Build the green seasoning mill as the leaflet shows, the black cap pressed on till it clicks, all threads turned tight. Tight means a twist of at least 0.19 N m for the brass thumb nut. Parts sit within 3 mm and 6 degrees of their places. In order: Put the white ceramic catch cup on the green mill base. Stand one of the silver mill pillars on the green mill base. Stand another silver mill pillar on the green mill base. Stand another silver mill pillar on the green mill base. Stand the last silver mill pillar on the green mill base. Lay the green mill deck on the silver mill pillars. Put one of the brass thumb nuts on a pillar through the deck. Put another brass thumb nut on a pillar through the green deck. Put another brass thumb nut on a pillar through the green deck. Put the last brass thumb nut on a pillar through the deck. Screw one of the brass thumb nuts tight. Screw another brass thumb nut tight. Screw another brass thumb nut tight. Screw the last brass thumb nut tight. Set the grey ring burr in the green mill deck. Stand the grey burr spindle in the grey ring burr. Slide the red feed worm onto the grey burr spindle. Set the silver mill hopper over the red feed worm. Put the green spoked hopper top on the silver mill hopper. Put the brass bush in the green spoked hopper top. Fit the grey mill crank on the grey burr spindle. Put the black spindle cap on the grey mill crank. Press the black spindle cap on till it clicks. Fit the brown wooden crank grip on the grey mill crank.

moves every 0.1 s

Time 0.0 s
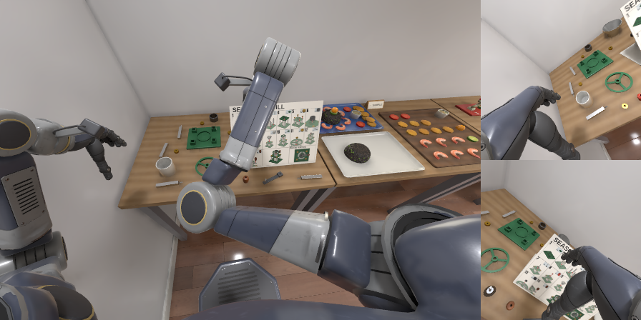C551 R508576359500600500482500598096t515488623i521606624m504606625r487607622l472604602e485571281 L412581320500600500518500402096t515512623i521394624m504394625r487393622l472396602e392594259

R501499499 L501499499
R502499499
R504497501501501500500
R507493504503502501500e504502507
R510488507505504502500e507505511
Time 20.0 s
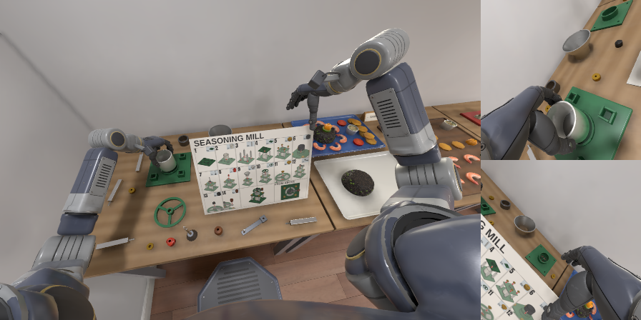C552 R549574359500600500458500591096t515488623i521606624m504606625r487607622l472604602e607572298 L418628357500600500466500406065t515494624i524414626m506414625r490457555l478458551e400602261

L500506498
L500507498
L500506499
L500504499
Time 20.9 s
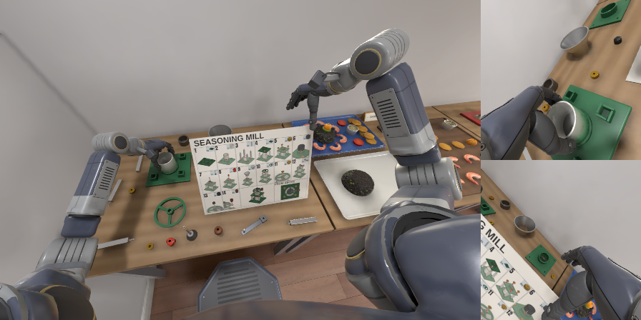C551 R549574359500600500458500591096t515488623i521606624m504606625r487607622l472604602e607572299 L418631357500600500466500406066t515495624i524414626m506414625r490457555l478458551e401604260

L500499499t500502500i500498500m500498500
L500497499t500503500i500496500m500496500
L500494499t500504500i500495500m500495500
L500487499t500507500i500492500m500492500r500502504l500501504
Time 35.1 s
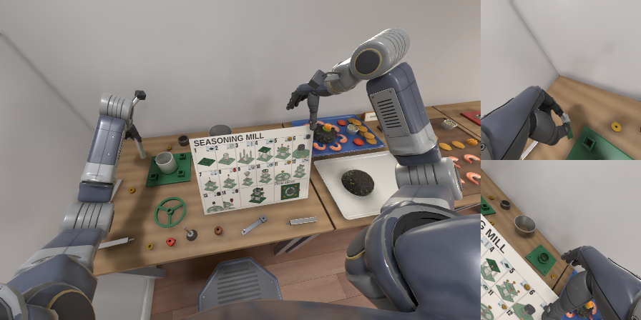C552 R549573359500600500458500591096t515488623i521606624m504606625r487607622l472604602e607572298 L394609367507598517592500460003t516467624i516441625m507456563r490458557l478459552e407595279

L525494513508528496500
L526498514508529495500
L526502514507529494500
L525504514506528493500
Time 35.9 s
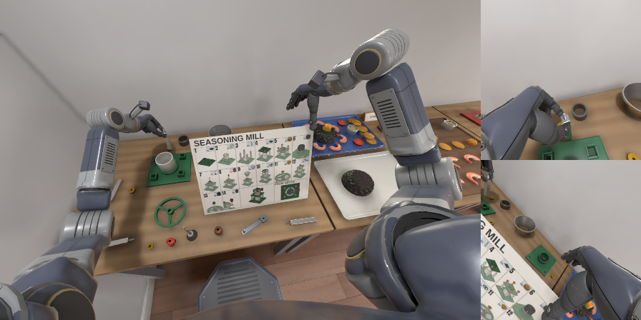C552 R549574359500600500458500591096t515488623i521606624m504606625r487607622l472604602e607572298 L416613380540590514532501405004t516467624i516441625m507455563r490457556l478458551e408599275

L513508507502516495500
L508505504502510497500
L504502501501505498500
hold
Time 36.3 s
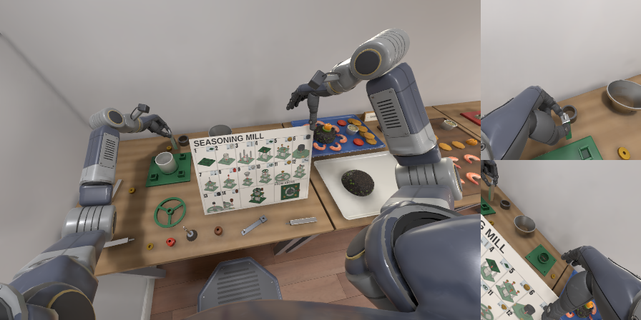C552 R549574359500600500458500591096t515488623i521606624m504606625r487607622l472604602e607572298 L420615382546588510518502402004t516467624i516441625m507455563r490457556l478458551e408597278

hold
hold
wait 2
L499500498
hold
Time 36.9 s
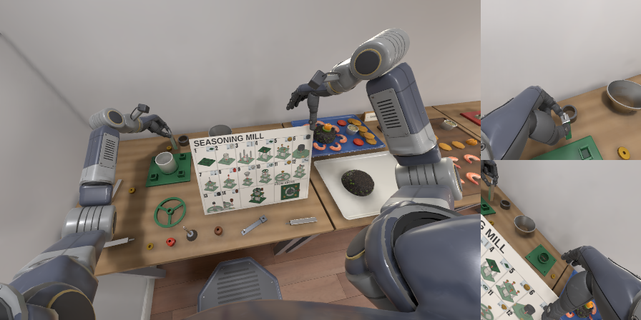C552 R549574359500600500458500591096t515488623i521606624m504606625r487607622l472604602e607572298 L420615382546588510519502402004t516467624i516441625m507455563r490457556l478458551e408598278

hold
hold
L503499496
L506499492501500500500
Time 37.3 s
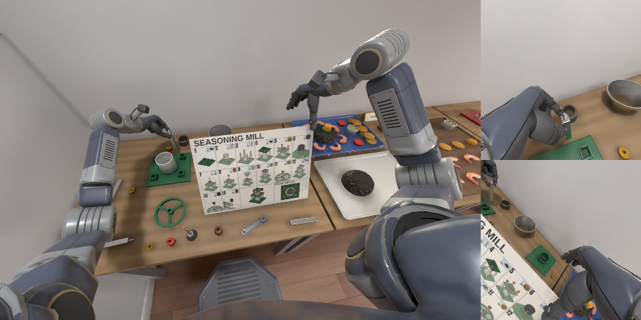C552 R549574359500600500458500591096t515488623i521606624m504606625r487607622l472604602e607572298 L420616382546588510519502402004t516467624i516441625m507455563r490457556l478458551e409598277

L509499487
L512499483501500499500
L514499481501500498500
L513499482501500498500
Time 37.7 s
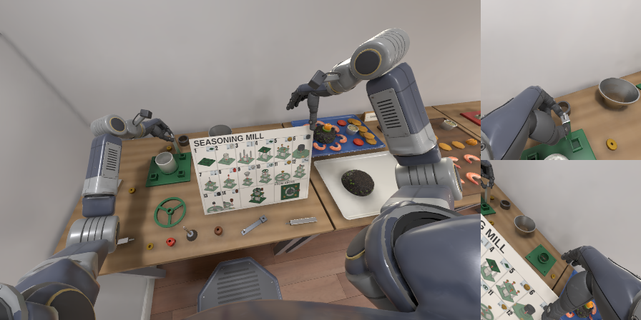C552 R549574359500600500458500591096t515488623i521606624m504606625r487607622l472604602e607572298 L425615375547587512519503402004t516467624i516441625m507455563r490457556l478458551e410604272

L510500487501501499500
L506502491
L503505495
L501508498
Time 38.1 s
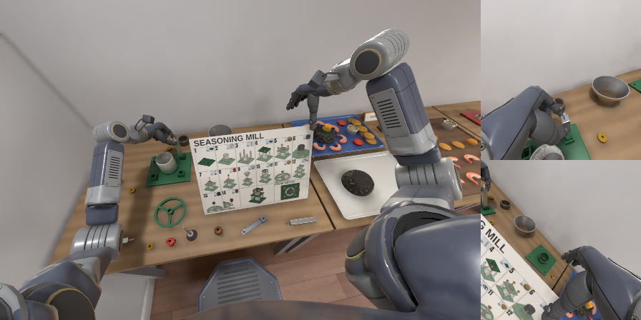C552 R549574359500600500458500591096t515488623i521606624m504606625r487607622l472604602e607572298 L428617372548587513518504402004t516467624i516441625m507455563r490457556l478458551e412607269

L500510499
L500512499
L500509499
L500505499
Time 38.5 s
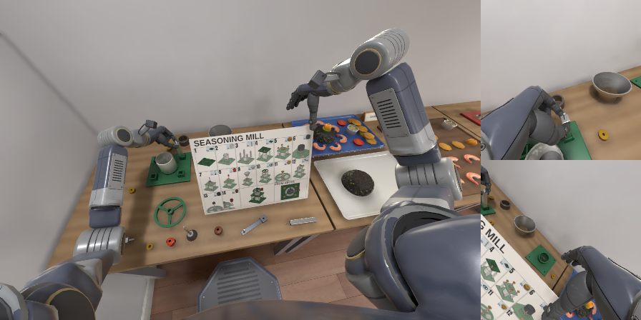C552 R549574359500600500458500591096t515488623i521606624m504606625r487607622l472604602e607572298 L428621372548587512518504402004t516467624i516441625m507455563r490457556l478458551e413609267

hold
L499501498
hold
L500501499
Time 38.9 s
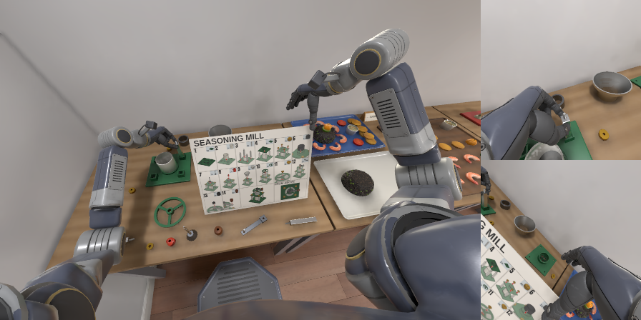C551 R549574359500600500458500591096t515488623i521606624m504606625r487607622l472604602e607572299 L428622372548587513518504402004t516467624i516441625m507455563r490457556l478458551e413609267

Lt501490497i502511496
Lt500497499i500504499
Lt500501500i500499500
Lt500502500i500498500
Lt500503500i500497500
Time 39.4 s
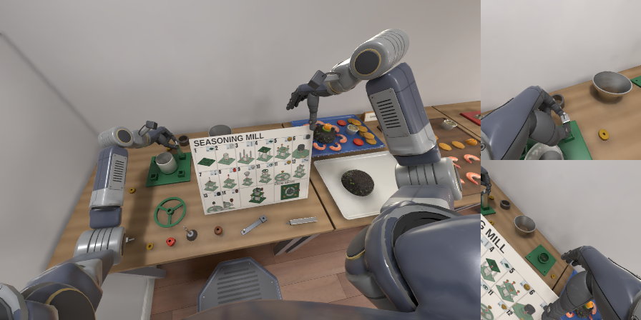C551 R549574359500600500458500591096t515488623i521606624m504606625r487607622l472604602e607572299 L428622372548587512518504402007t516469624i516439625m507455563r490457556l478458551e413609267

L500498499t500504500i500496500
L500494499t499506500i499493500m500501505r500501502l500502504
L500487498t499503500m500501504r500502506l500501503e494495502
L499482497500499500500m500501508r500500505l501502506
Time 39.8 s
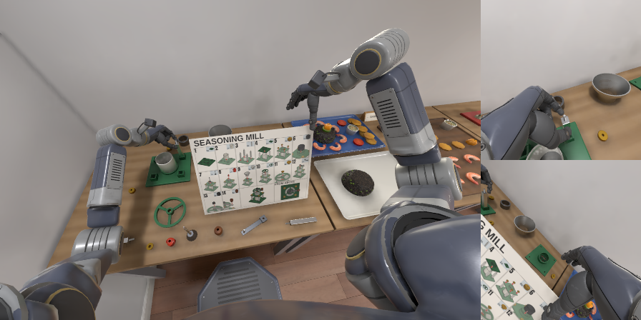C552 R549574359500600500458500591096t515488623i521606624m504606625r487607622l472604602e607572298 L428618371548587512518504402015t515474624i515433625m507456567r490459560l478460554e412608268

L494481494500496500500m500500504r500501503l501500503
L488483489500492501500m499499504r500500502l500500503
L480491480499486503500m499500502r500500502l500500502
L473501472498481504500m500500502r500500502
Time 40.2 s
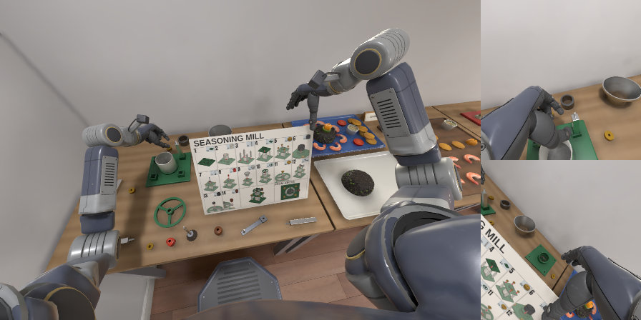C552 R549574359500600500458500591096t515488623i521606624m504606625r487607622l472604602e607572298 L421613365542589519534504406015t515474624i515432626m506456571r490459563l478460558e411609265

L468509468498478504500m500500502r500500502
L465513465497475503500m500500502r500500502l501500501
L463515464496474503500m500500502r500500502
L463515465496474504500
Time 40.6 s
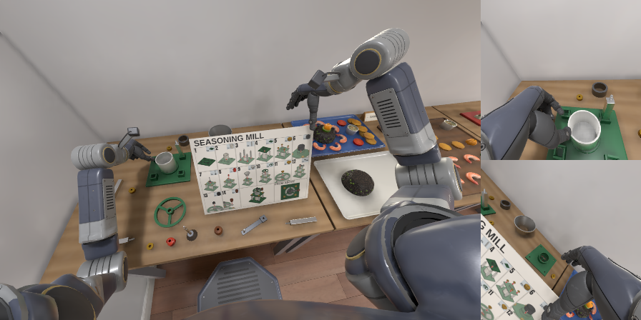C551 R549573359500600500458500591096t515488623i521606624m504606625r487607622l472604602e607572299 L406619351529591529566503425015t515474624i515432626m506456573r490459565l479460559e416617253

L463515465496474504500m500500501r500501501l500501501
L464515465495474503500e512509483
L463516465495474502500e509506486
L463516466495474502500
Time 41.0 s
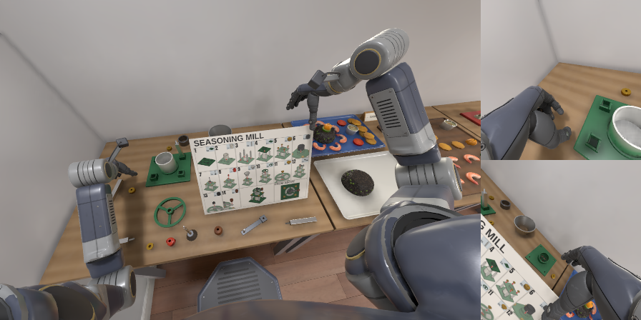C551 R549574359500600500458500591096t515488623i521606624m504606625r487607622l472604602e607572299 L391625338515594531588502452015t515474624i515432626m506457574r490460566l479461560e422622245

L463515466495474501500
L464515466495474501500
L467514469495476501500
L471512474495480500500
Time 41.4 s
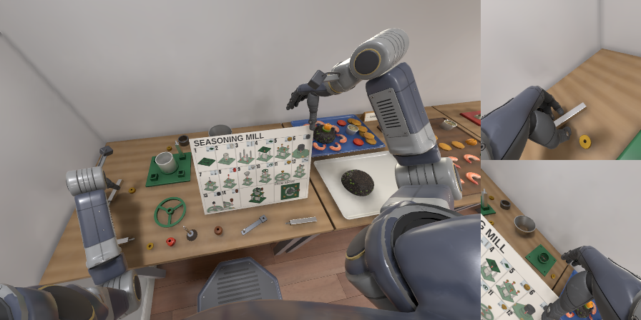C551 R549574359500600500458500591096t515488623i521606624m504606625r487607622l472604602e607572299 L376632323502596528599501488015t515474624i515432626m506457574r490460566l479461560e426623242

L479508481497486500500
L487505488498491500500
L494503493499495500500
hold
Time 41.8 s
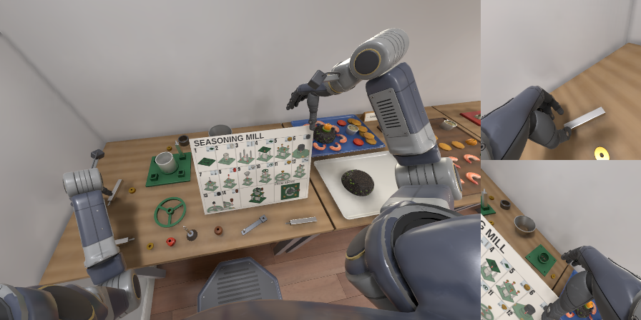C551 R549574359500600500458500591096t515488623i521606624m504606625r487607622l472604602e607572299 L369635317499597525600500505015t515474624i515432626m506457574r490460566l479461560e426623243

hold
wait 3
L501499500
hold
hold
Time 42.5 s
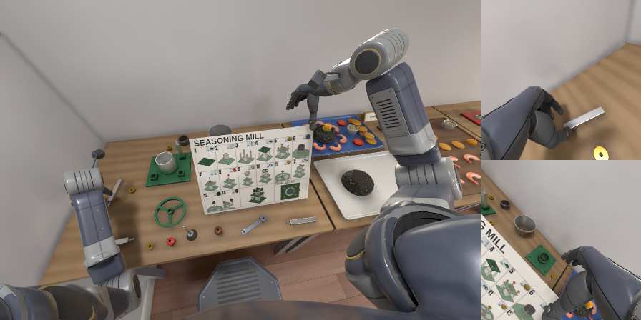C551 R549574359500600500458500591096t515488623i521606624m504606625r487607622l472604602e607572299 L369634318499597525600500504015t515474624i515432626m506457574r490460566l479461560e426623243

hold
L500503499
L500507499
L500512498500501500500
L499516498
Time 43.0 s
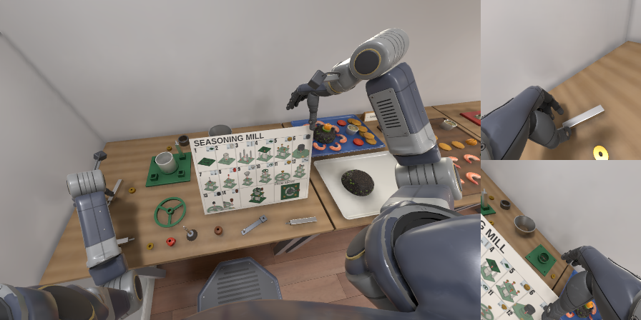C551 R549574359500600500458500591096t515488623i521606624m504606625r487607622l472604602e607572299 L369636318499597525600500504015t515474624i515432626m506457574r490460566l479461560e427624242

L499517499
L500515499
L500510499500500500500
L500506499
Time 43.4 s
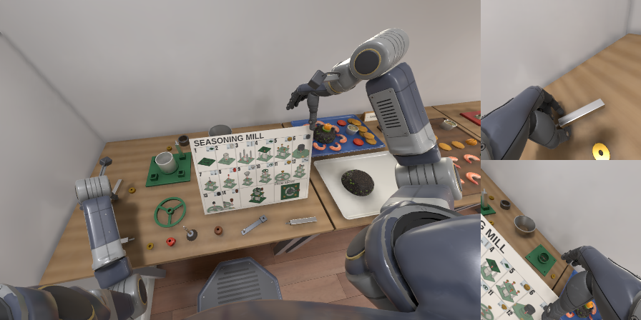C551 R549574359500600500458500591096t515488623i521606624m504606625r487607622l472604602e607572299 L369644317499597525600500503015t515474624i515432626m506457574r490460566l479461560e430624240

hold
hold
hold
Lt500496500i500506500
hold
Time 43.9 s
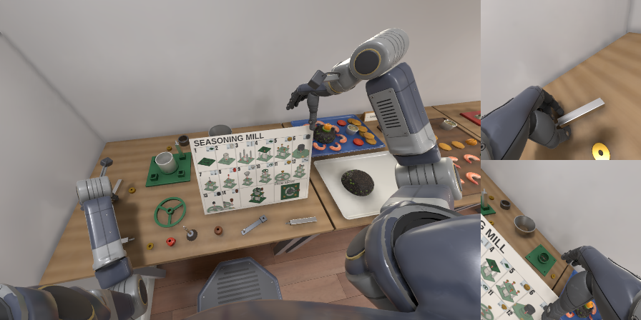C551 R549574359500600500458500591096t515488623i521606624m504606625r487607622l472604602e607572299 L369644318499597525600500503012t515472624i515434626m506457574r490460566l479461560e430624240

Lt500496500i501506500
Lt500496500i501506500
Li501506500
Lt500497500i501506500
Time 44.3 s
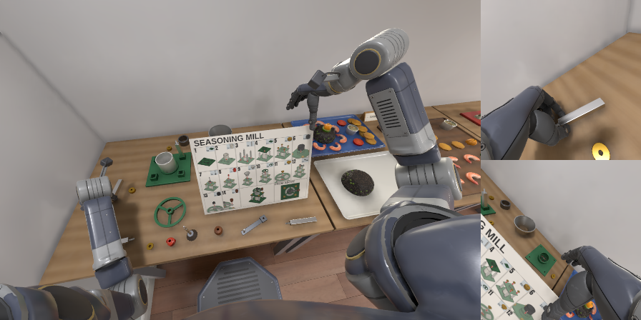C551 R549574359500600500458500591096t515488623i521606624m504606625r487607622l472604602e607572299 L369644318499597525600500503006t515469624i516440626m506456574r490460566l479461560e430624240

Lt500499500i500503499
Lt500497499i500504498m500500498r500500498l500499498
L500498499i500503498m500500497r500500497
L500495500501500500500t500494499i500505499l501500497
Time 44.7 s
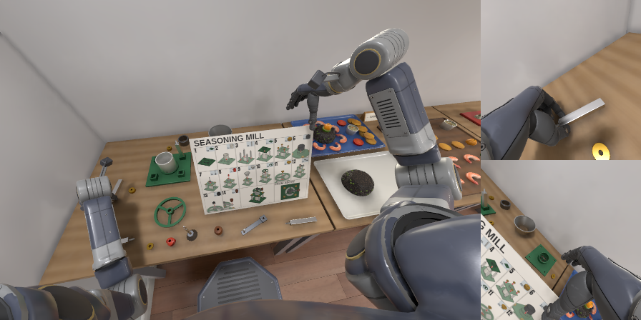C551 R549574359500600500458500591096t515488623i521606624m504606625r487607622l472604602e607572299 L369644318499597525600500503005t515469624i516441625m506456572r490460564l478461558e430624240

L500490501503500500500m500500497r500499498l501500498
L500485503505500500500
L499481506506500500500
L500478509507500500500e490497503
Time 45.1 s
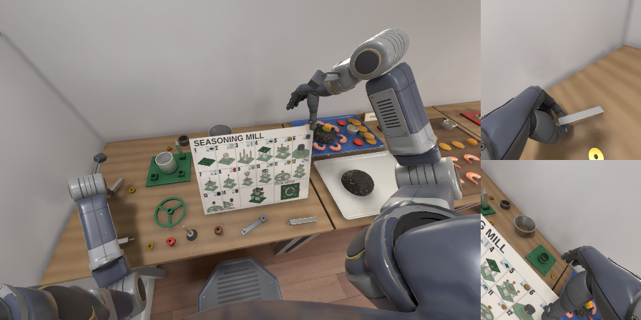C551 R549574359500600500458500591096t515488623i521606624m504606625r487607622l472604602e607572299 L369638320499595531600500503005t515468625i516441626m506456570r490459562l479461556e429624241

L500478512508500500500
L499480514508500500500
L499482516508500500500
L500486516507500500500
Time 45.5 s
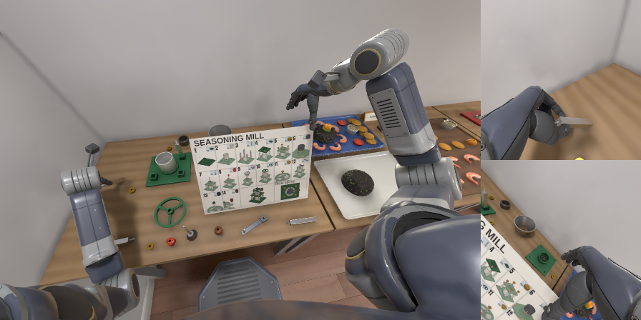C551 R549574359500600500458500591096t515488623i521606624m504606625r487607622l472604602e607572299 L369629327499590543600500504005t515468625i516441626m506456570r490459562l479461556e425623243

L500490513506500500500
L500493508504500500500
L500496504
hold
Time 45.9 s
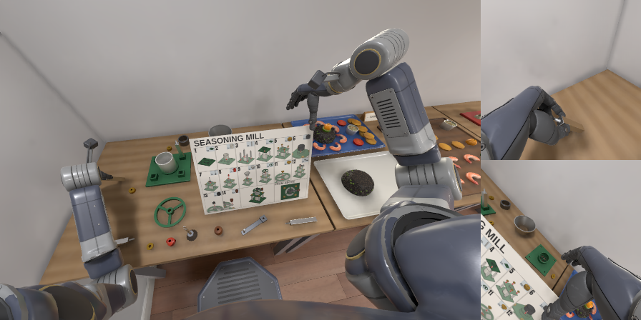C551 R549574359500600500458500591096t515488623i521606624m504606625r487607622l472604602e607572299 L368626331499588547600500503005t515468625i516441626m506456570r490459562l479461556e423622245

hold
hold
hold
L500496499t501493498i501507498r500500499
L500492500500501500500t502489496i502511496m500500498r500500498l500499498
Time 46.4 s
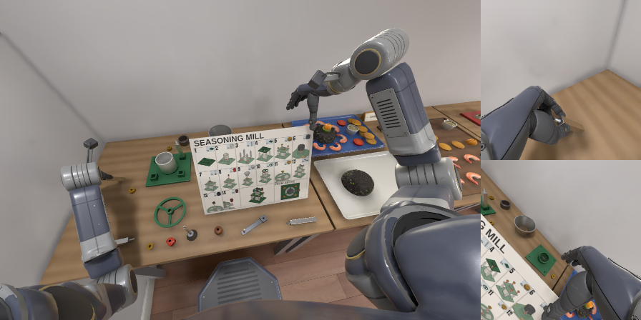C551 R549574359500600500458500591096t515488623i521606624m504606625r487607622l472604602e607572299 L368626331499588547600500503005t515468625i516441626m506456570r490459562l479461556e423622245

L502488502499504500500t502484495i503516494m500500497r500500497
L504486504498508500500m500500497l500500498
L506486508496513501500m500500497r500499497l500499498
L508489513494518502500m500500497l500499498
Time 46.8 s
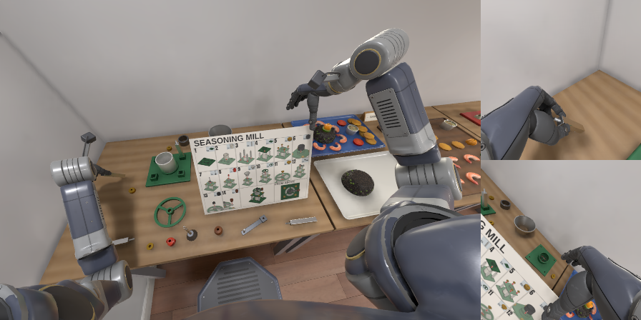C551 R549574359500600500458500591096t515488623i521606624m504606625r487607622l472604602e607572299 L370621333502589545600500495004t515468624i516442626m506456567r490459560l479460554e419620248

L511491517493522502500m500500497r500499497l500499498
L513494518492525503500e480488509
L514495519492527504500m500499498r499499498l500499498
L514495519493526504500
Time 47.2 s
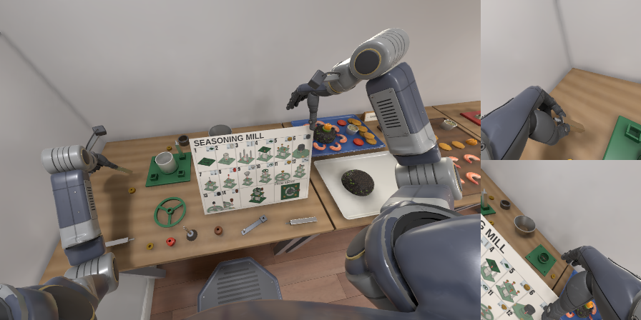C551 R549573359500600500458500591096t515488623i521606624m504606625r487607622l472604602e607572299 L376618341513595529590501456004t515467624i516442626m507456564r490458557l478459552e411614252

L515495520493526505500
L515495519493527506500
L515495519495527507500
L515495519496526507500
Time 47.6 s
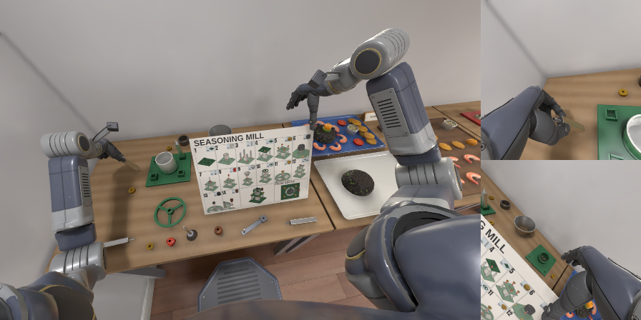C552 R549573359500600500458500591096t515488623i521606624m504606625r487607622l472604602e607572299 L382617350513598513565502424004t515467624i516442626m507455563r490457556l478458551e405608257

L515496518496526508500
L515496518497526508500
L514496516497523507500
L511496513498519506500e492487510
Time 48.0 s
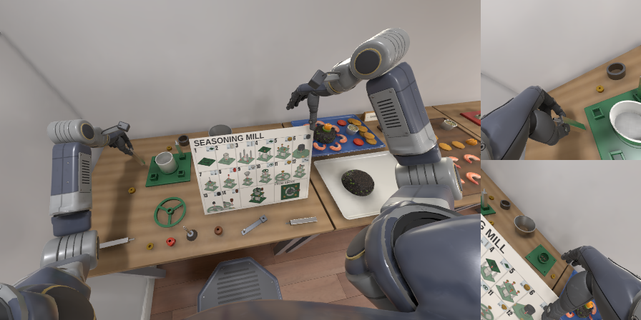C552 R549573359500600500458500591096t515488623i521606624m504606625r487607622l472604602e607572299 L388615358504600504532502405004t515467624i516442626m507455563r490457556l478458551e401602263

L508497508500513505500e494490506
L505498504500508503500e498495504
L503498501500504501500
hold
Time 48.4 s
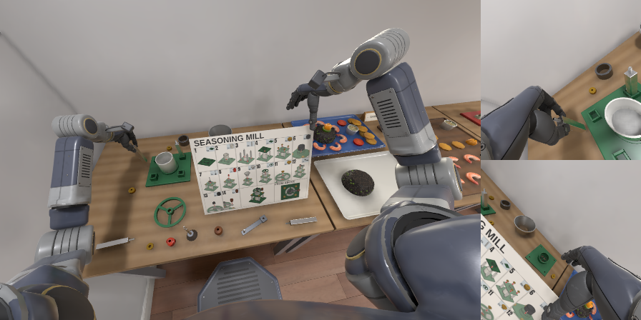C552 R549573359500600500458500591096t515488623i521606624m504606625r487607622l472604602e607572299 L391615361500600502517502402004t515467624i516442626m507455563r490457556l478458551e400600265

L499499499
hold
L500499499
L504499501
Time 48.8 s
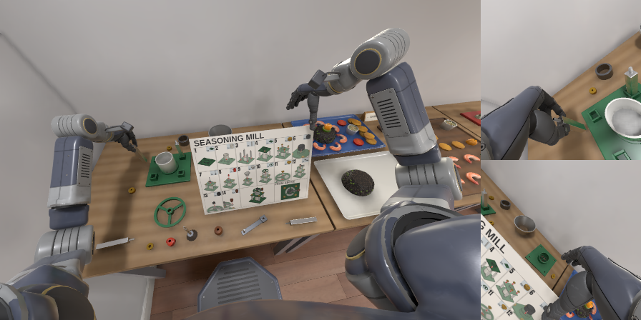C552 R549573359500600500458500591096t515488623i521606624m504606625r487607622l472604602e607572299 L390615361500600502518502402004t515467624i516442626m507455563r490457556l478458551e400600265

L509499503500500501500
L515499507500500502500
L519499510501499503500
L520499510501499503500
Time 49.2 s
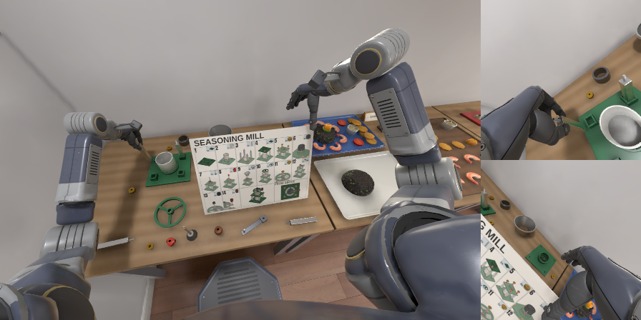C552 R549573359500600500458500591096t515488623i521606624m504606625r487607622l472604602e607572299 L396615364497600503518503402004t515467624i516442626m507455563r490457556l478458551e402600268

L519499508500499503500
L513500505t503485495r500499500
L507502503
L502506500
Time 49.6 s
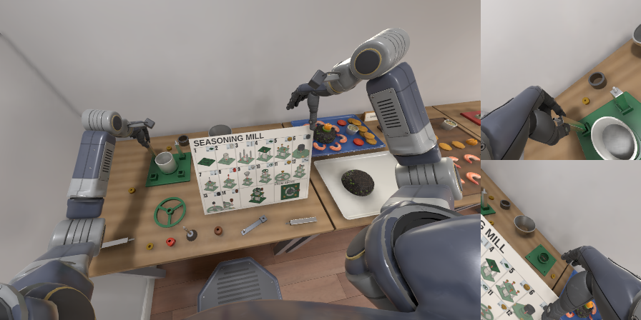C552 R549573359500600500458500591096t515488623i521606624m504606625r487607622l472604602e607572298 L402615367494600502519503402004t516467624i516442626m507455563r490457556l478458551e403599270

L500509499
L499512499
L500512499
L500509498
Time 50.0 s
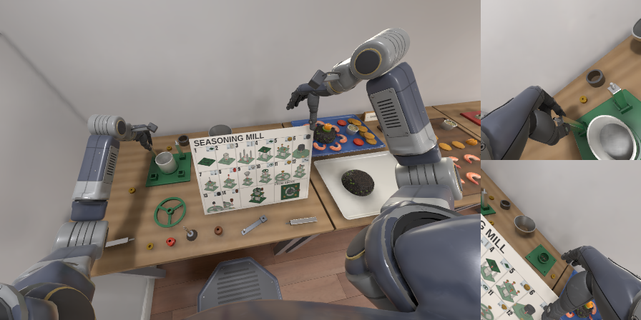C552 R549573359500600500458500591096t515488623i521606624m504606625r487607622l472604602e607572299 L402620367495600502519503402004t516467624i516442626m507455563r490457556l478458551e405602269

L500504498
L500501499
hold
hold
hold
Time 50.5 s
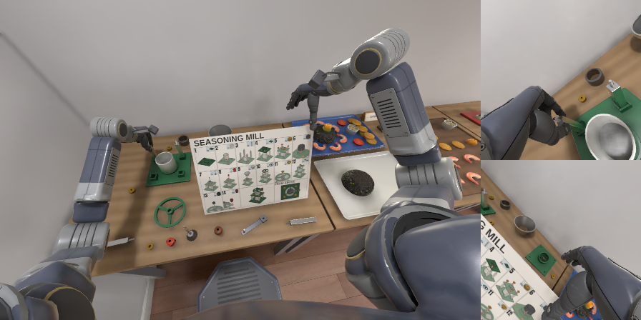C552 R549573359500600500458500591096t515488623i521606624m504606625r487607622l472604602e607572298 L402622367495600502519503402004t516467624i516442626m507455563r490457556l478458551e405602269

Lt501492498i501507498
Lt501500500i500501500
Lt500502500i500499500
Lt500503500i500498500
R500497499 L500498499t500503500i500496500
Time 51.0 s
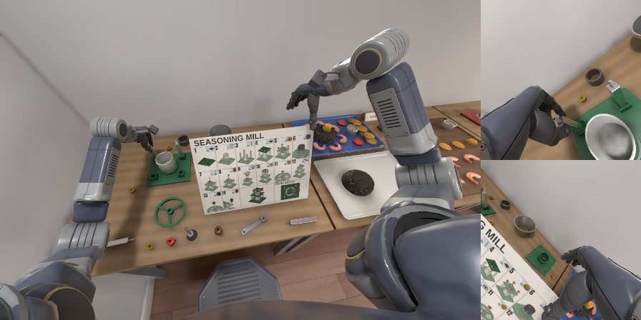C552 R549573359500600500458500591096t515488623i521606624m504606625r487607622l472604602e607572299 L402621367495600503519504402007t516470625i516440626m507455563r490457556l478458551e405602269

R500493499 L500496499t499504500i499494500m500500502r500501502l500501501
R500488498 L500491499t499502500m500503504r500500504l501503503
R500485498 L500485499t499500500i499497499m500500505r500501504l500502504
R500483499 L500478499m500502505r500503504l501502506
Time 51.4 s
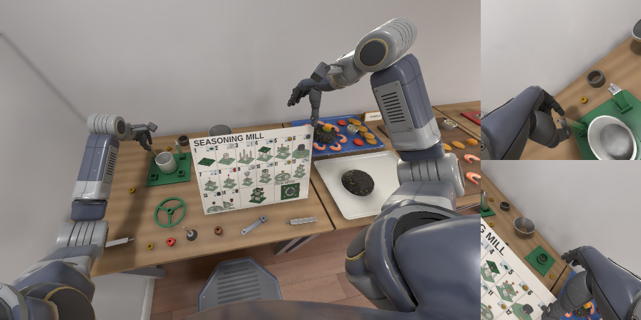C552 R549569359500600500458500591096t515488623i521606624m504606625r487607622l472604602e607569300 L402618367495600503519504402012t516473625i515435626m507457566r490457559l478460553e404601270

R500483499 L499474499m500500506r500503504e492486508
R500487498 L499472499m500500505r500501504l501500504
R499492498 L499473498m500499504r500499503
R500496499 L501477499i500501500r500500502l500500502
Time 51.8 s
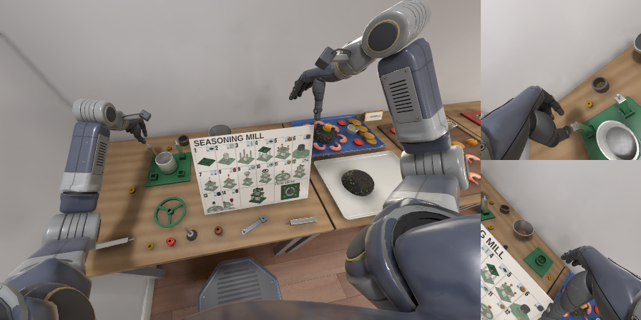C552 R549564359500600500458500591096t515488623i521606624m504606625r487607622l472604602e606565302 L402606367495600503519504402012t515472625i515434625m507457572r490460564l479461558e402595273

L500481499m499500502r500500502
L500487499
L500492499
hold
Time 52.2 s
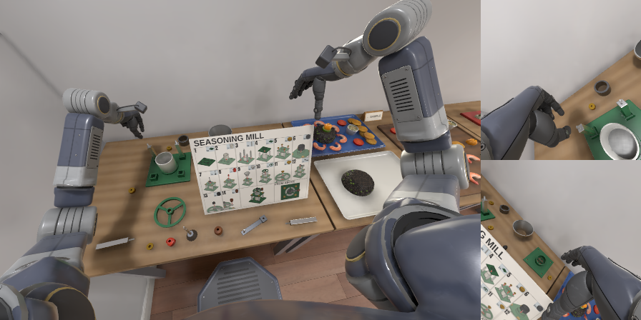C552 R549563359500600500458500591096t515488623i521606624m504606625r487607622l472604602e606565302 L402601368495600503519504402011t515472625i515435625m506457574r490460566l478461560e401592275

hold
L500499499
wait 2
B495494500
B487485500
